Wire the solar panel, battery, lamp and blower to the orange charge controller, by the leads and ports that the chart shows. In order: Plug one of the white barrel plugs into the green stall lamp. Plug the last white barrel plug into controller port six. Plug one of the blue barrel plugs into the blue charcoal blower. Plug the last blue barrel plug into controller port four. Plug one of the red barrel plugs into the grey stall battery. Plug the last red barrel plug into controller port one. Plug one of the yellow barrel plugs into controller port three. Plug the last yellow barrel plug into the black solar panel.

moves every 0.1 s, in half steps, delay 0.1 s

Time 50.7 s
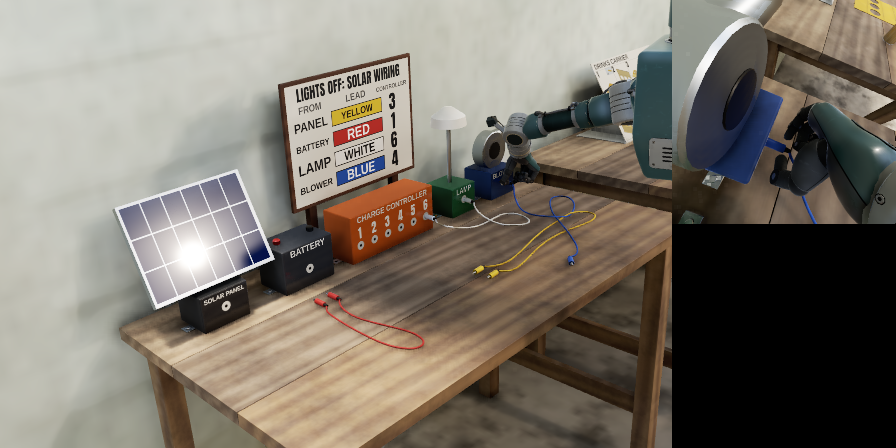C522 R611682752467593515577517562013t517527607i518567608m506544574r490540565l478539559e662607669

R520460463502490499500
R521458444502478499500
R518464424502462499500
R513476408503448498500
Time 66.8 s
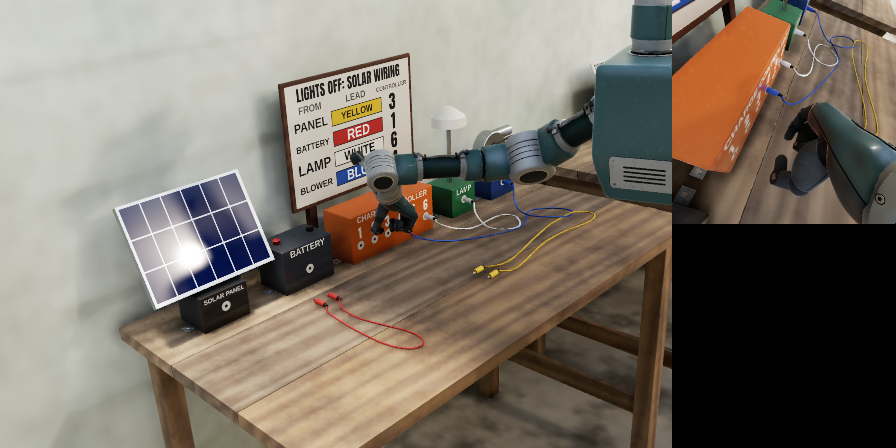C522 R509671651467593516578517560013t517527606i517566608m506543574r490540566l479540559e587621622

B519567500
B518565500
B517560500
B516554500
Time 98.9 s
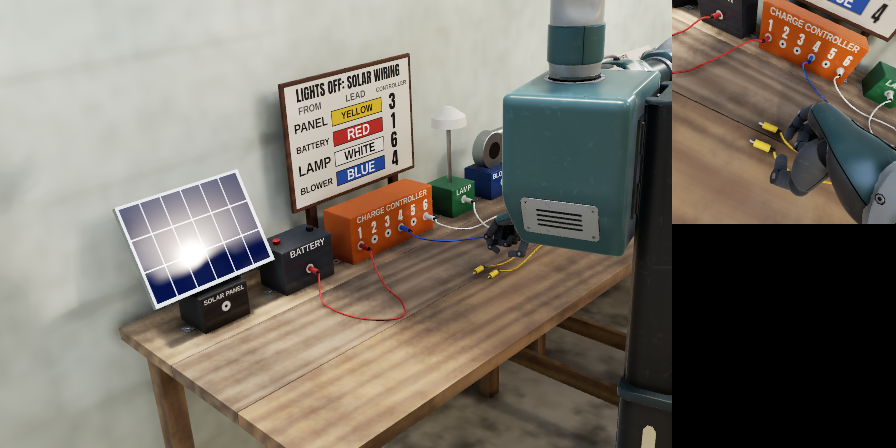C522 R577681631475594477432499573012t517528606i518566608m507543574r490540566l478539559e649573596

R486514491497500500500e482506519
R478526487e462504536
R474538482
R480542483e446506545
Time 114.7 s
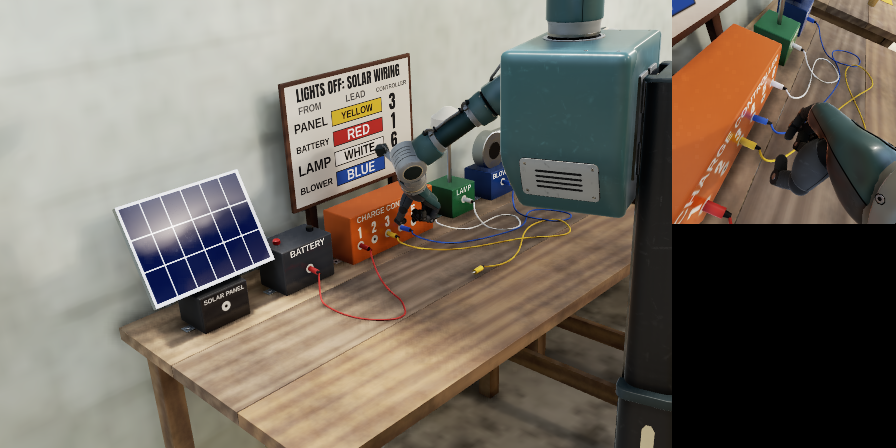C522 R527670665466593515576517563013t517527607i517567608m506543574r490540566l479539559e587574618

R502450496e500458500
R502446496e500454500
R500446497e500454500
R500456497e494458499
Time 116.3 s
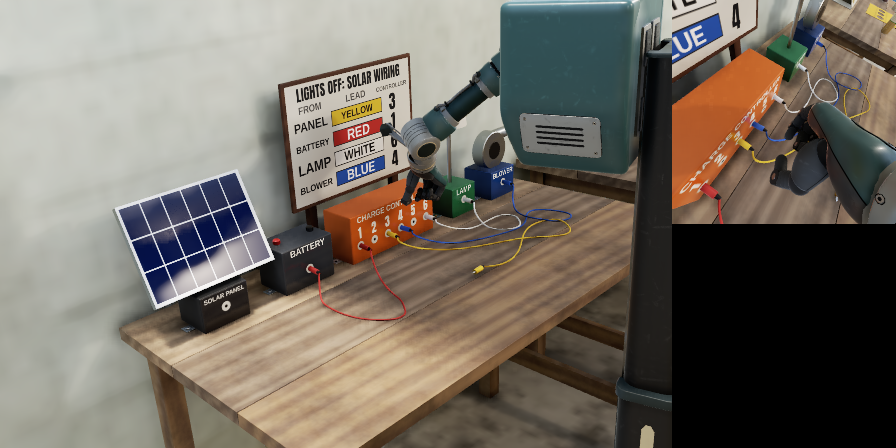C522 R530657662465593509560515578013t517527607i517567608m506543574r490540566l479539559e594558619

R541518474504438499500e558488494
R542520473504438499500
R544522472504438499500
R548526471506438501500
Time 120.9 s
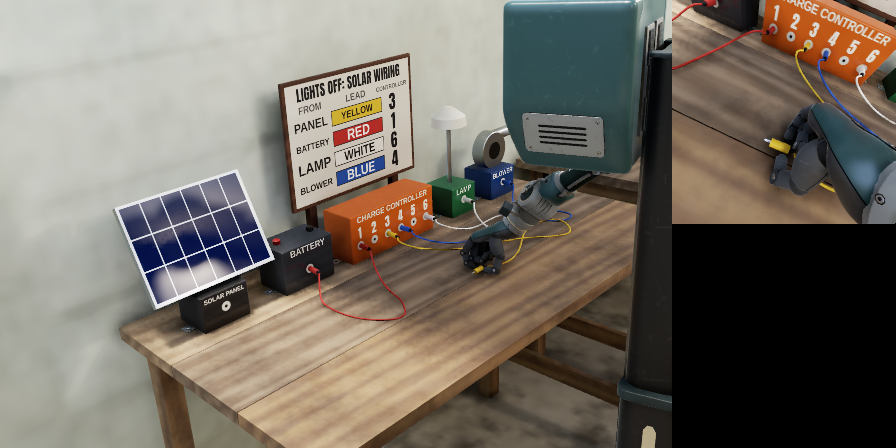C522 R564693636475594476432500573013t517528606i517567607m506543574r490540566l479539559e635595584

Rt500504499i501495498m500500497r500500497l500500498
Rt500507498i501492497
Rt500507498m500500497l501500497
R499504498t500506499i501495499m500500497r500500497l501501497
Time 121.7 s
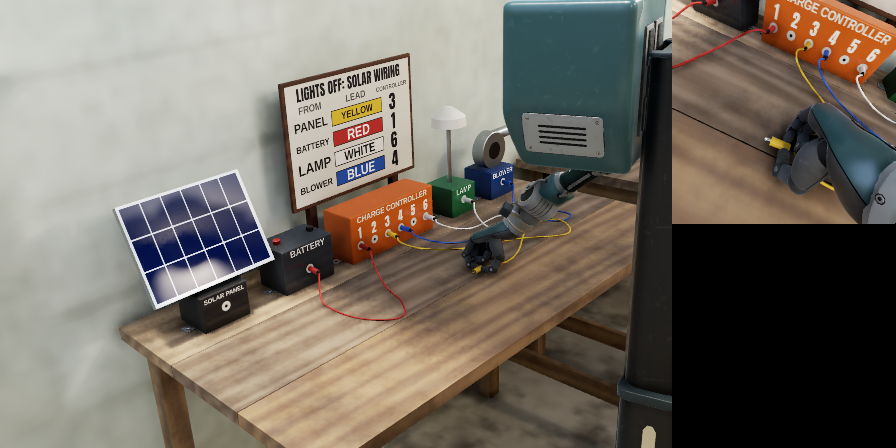C522 R564693636475594476432500573000t518536604i519559606m506543568r490540561l479540555e635595584

Rt500506499i501494498m500500497r500501497l500501498
Rt501505499m500500497l500501498
R499498496i501495499m500501498r499501498
R499494496i501494498r499501498l500501498
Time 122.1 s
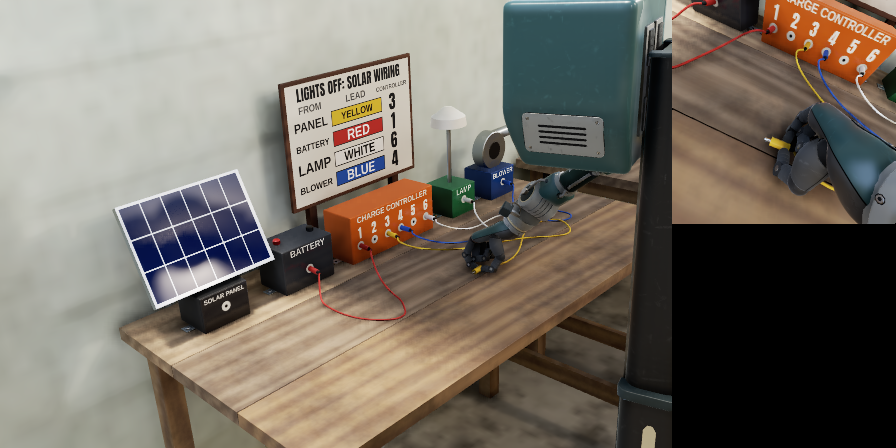C522 R564693636475594477432500573000t518536605i519558606m506543564r491541558l479541552e635595584

R499486498t500505498m500501499
R499476498t500503499i500497498m500501499r500501499
R499460498t500502499i500498499m500501500r500501500
R500444497l500500501
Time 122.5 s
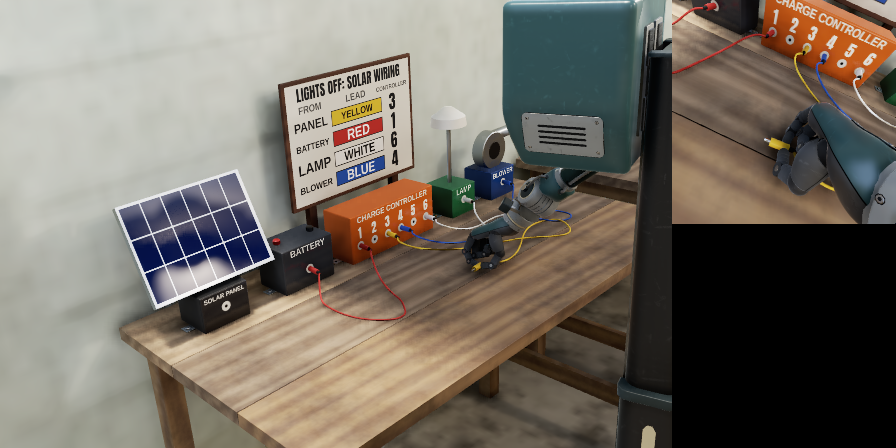C522 R564690636475594476432500573000t518536605i518558607m506545563r490542556l478542551e636593585

R502428499m500500501
R500420497r500500501
R498430497t500503499i500497498
R496450495t501504498i501496498r500501500e503442528
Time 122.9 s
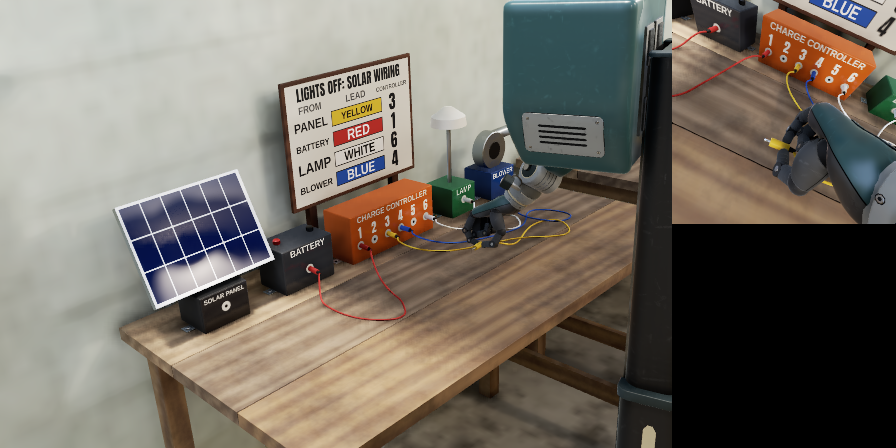C522 R564675636475594477432500573001t518536605i518558607m506545564r490542557l478542552e641577593

R496472495m500500499r500501499l501500499
Rt500502499i500498499
Rt500503499i500497499m501500500l501500500
R500498497m500500501
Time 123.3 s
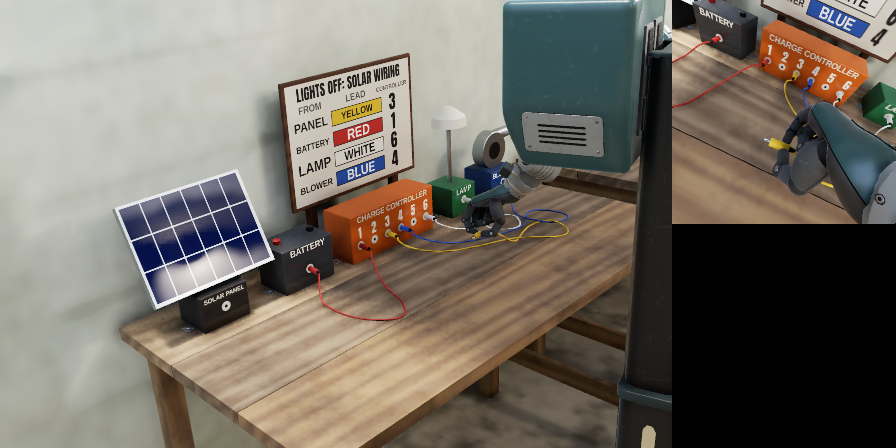C522 R564670635475594476432500573001t518536605i518558607m506545563r490543556l478542551e642568598

Rr500500501
hold
hold
B501500505
B505501516
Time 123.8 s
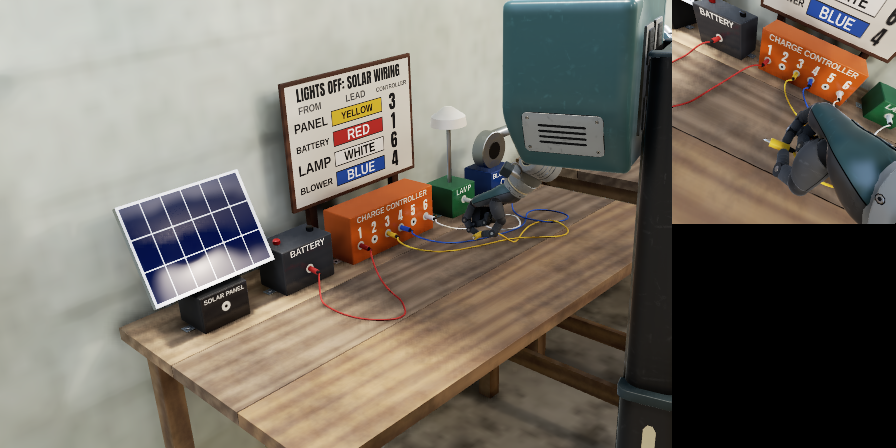C522 R564670635475594476432500573001t518536605i518558607m506545564r490543557l479542552e642568597

B510503532
B515505546
B518506559
B521507568
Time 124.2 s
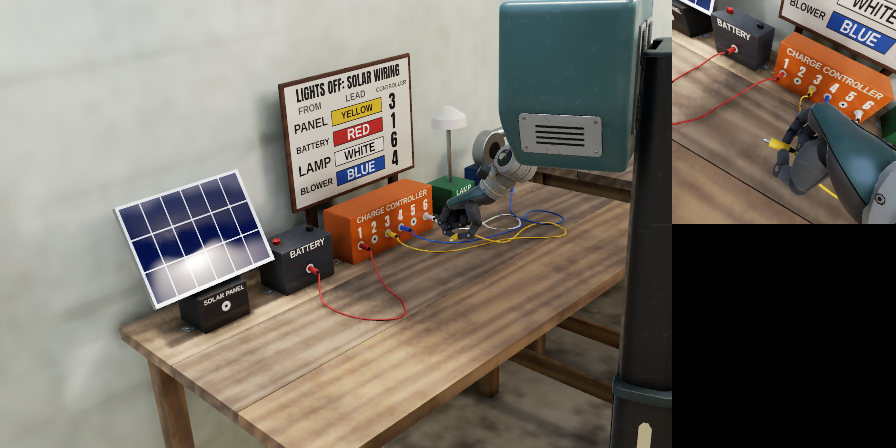C522 R546670634477594474425500566001t518536605i518558607m506545564r490543557l479542552e630568603

B523508574
B524509576
B523509576
B522508572
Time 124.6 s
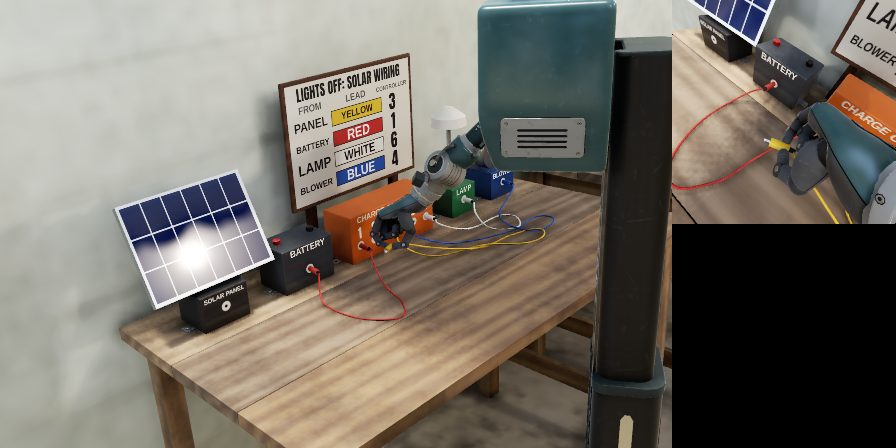C522 R507670627484594470413500548001t518536605i518558607m506545564r490543557l479542552e597568613

R500498497 B520507565
B517506555
B512504542
B508502527
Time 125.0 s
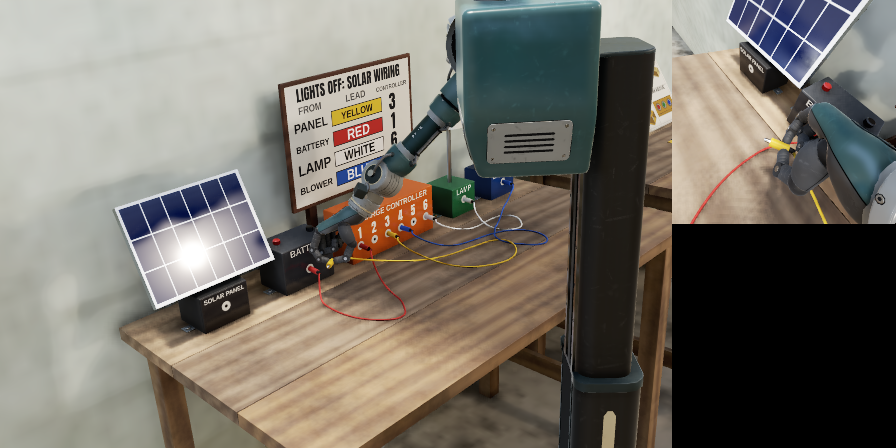C522 R476671614490594468405501532001t518536605i518558607m506545564r490543557l479542552e565568616

B504501512
hold
hold
hold
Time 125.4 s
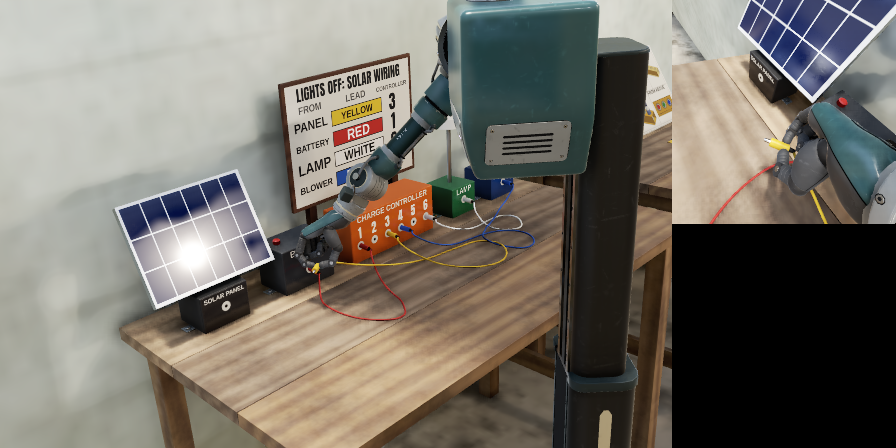C522 R471670611491594467404500529001t518536605i518558607m506545564r490543557l479542552e557568616

hold
hold
hold
R490500487500504500500
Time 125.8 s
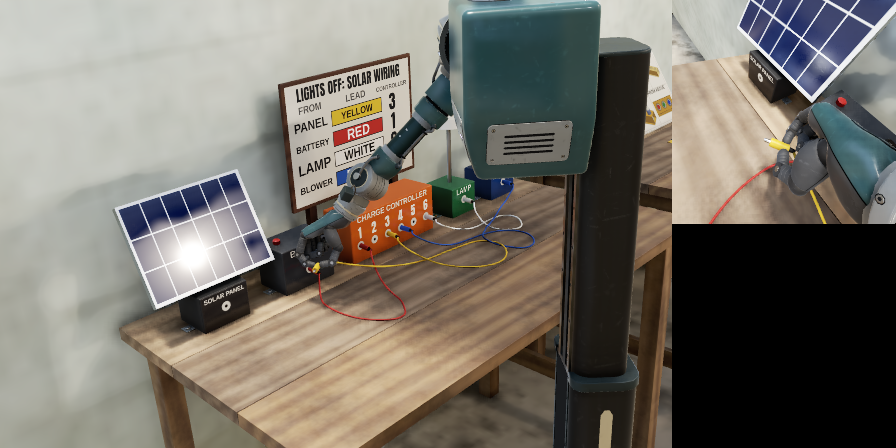C522 R470670611490594467404500529001t518536605i518558607m506545564r490543557l479542552e557568616

R482500479500510500500
R479498478500516500500
R485496486500518500500
R493498490499520498500
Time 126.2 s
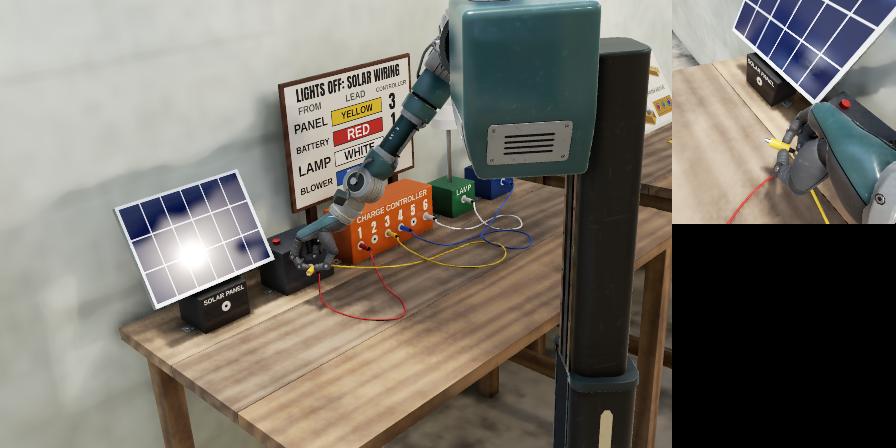C522 R467671608488594468407500536001t518536605i518558607m506545564r490543557l479542552e549563619

R498500491500522497500
R496500488502526499500
R491500484500536500500
R487502482499548498500
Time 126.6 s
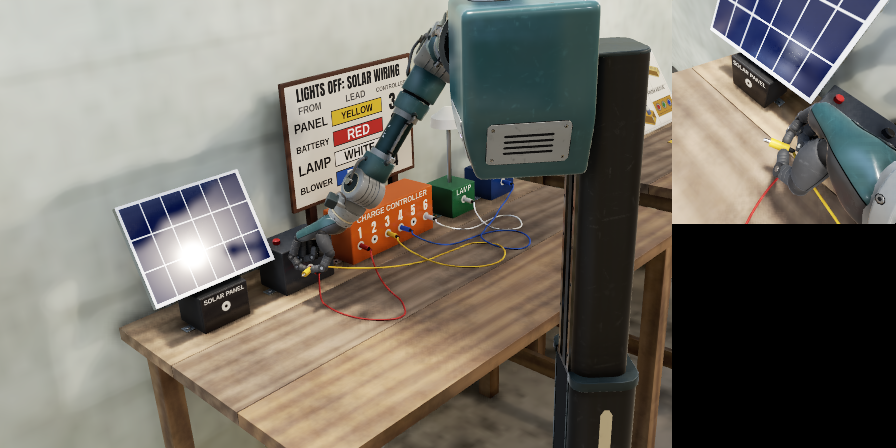C522 R466671607483594471415501552001t518536605i518558607m506545564r490543557l479542552e543560620

R484502479498554497500
R483502478498554497500t501504498i501496498
R483502478498554497500t501505498i501495498r500500499
R483504478498554497500t501506498m500500499
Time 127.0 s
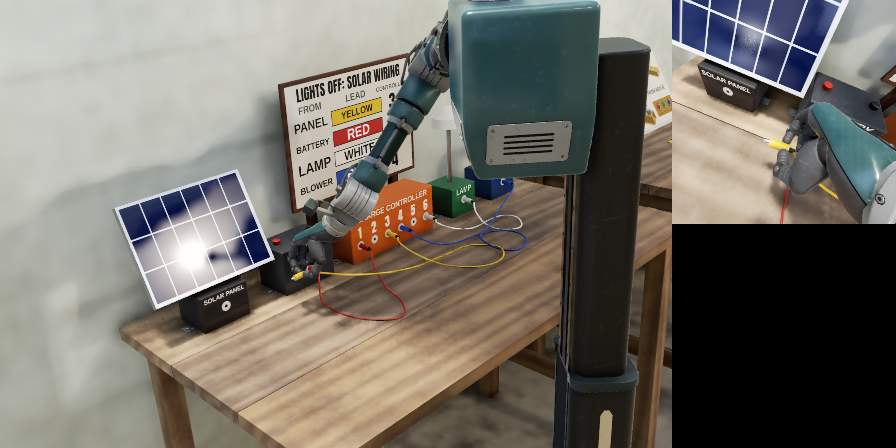C522 R462671603474594477440503580001t518536605i519558607m506545564r490543557l479542552e540564618

R480504477497554500500t501507497i501494497
R479504476497554500500t501507497i501493496
R479504476497554500500t501508497i501492496l500500499
R478504474497554500500
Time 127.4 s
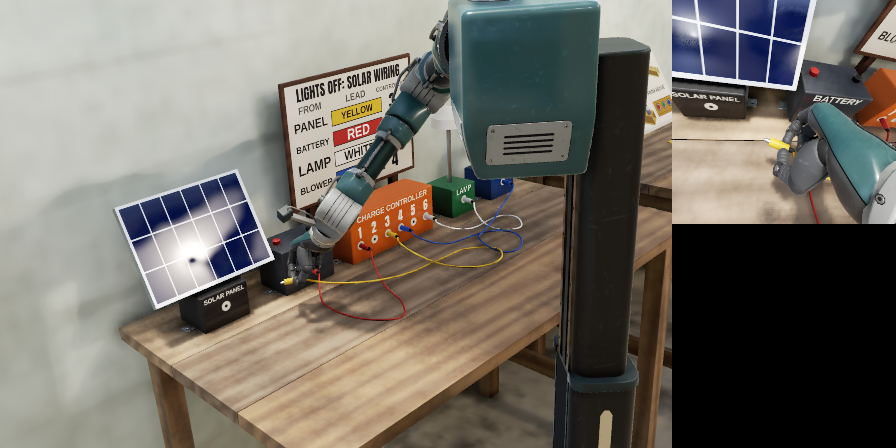C522 R458673599468594486475506597000t518536606i518558607m506545563r490543557l479542551e536574615

R477504472497554500500
R474504472497554500500
R473506470497554500500t501506497i501493496
R472508469496554501500
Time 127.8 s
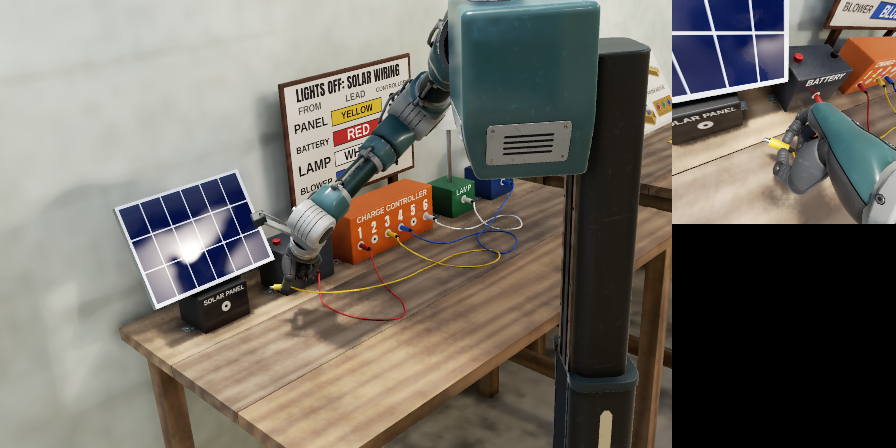C522 R452674595465594497513508599000t518537606i518558608m506545563r490543556l478542551e528585608

R468510467496554501500i501494496
R462512463495554504500t501503499i501496498
R456512458495554504500l500500501e452562419
R452514456495552504500m500500501e454566405
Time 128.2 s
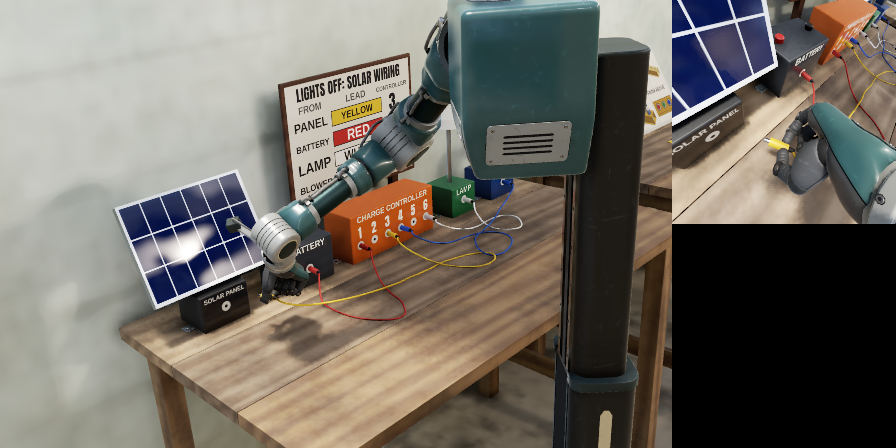C522 R445676588464593507549512586000t518536606i518558608m506545563r490543556l478542551e519597596

R449520458495546504500r500500501e452558399
R446522471496536505500t500504498r499500500e450540407
R451520492498522504500e454518429
R460514510500512503500i501495497e462502459
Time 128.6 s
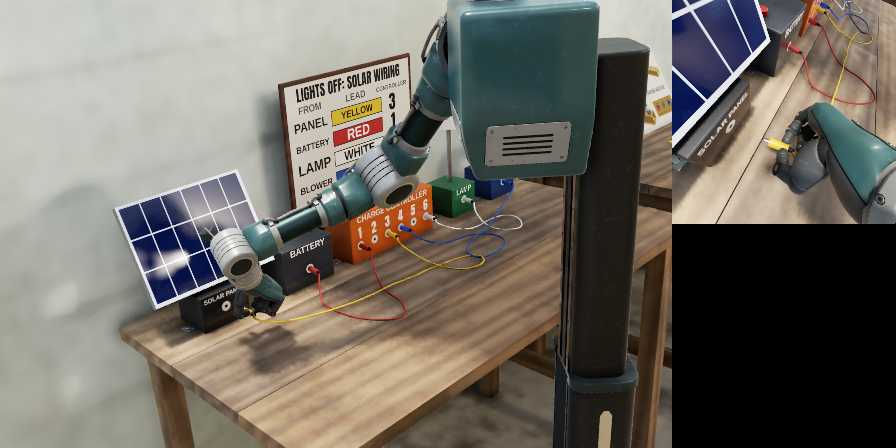C522 R434681581465593515572516567000t518536606i519558608m506545564r490543557l478542552e509608577

R473508518t501505497i501494497m500500499
R484504515
Rt501503498i500496498
hold
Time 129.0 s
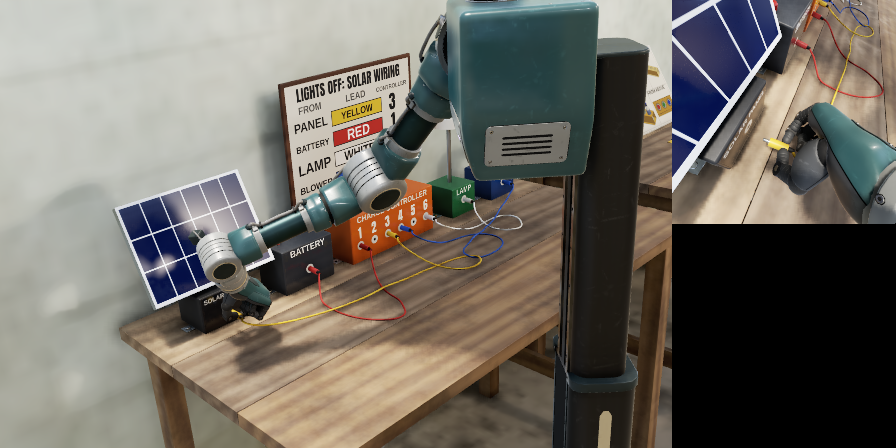C522 R428683585465593516574517565000t518536606i519558608m506545563r489543557l478542552e503608571

Rm500500501
hold
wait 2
R503498500
hold
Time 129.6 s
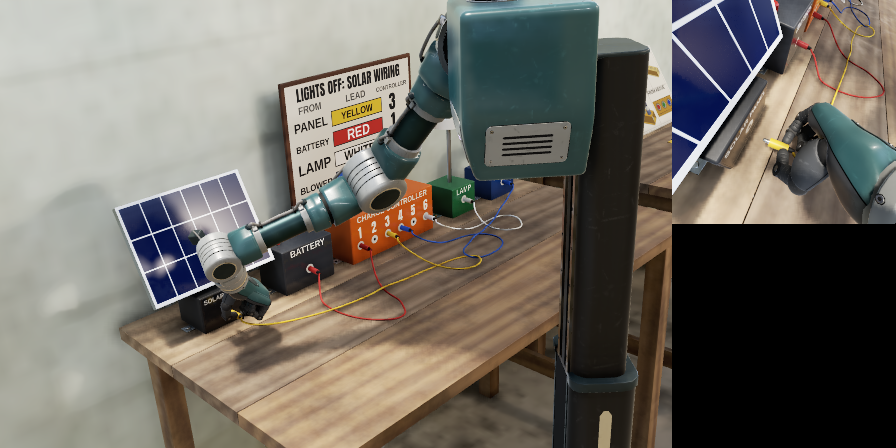C522 R428683585465592516574517565001t518536606i518558607m506545564r489543557l478542552e503608571

hold
hold
R499498506499502498500
R498498514
R496498518497502500500
